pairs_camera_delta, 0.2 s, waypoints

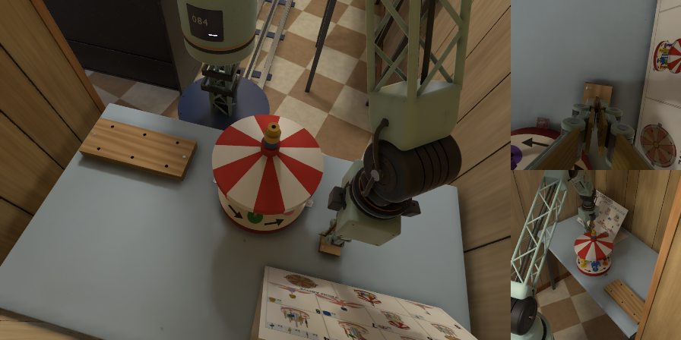R 182 153 677, -6 48 88, -25 84 -48, 4. Camera 733, 5 -48 -88

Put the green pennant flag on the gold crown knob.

position x=+0 y=-2 z=-4 grip=-4
